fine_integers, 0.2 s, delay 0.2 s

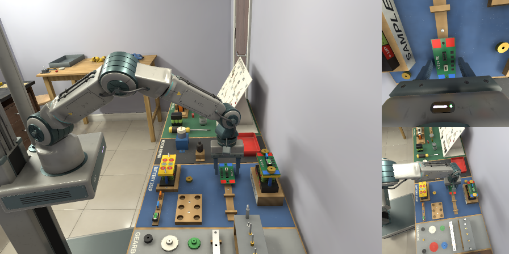R 649 -131 28, 0 0 -100, -98 21 0, 65. Base. Camera 439 -854 623, 11 87 -48, 99 -16 -6
64932,-13094,2812,19767,-24374,-9,6460,0,0,0

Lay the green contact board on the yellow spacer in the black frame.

64972,-13121,2572,19770,-24378,-8,4560,-9,1,-3
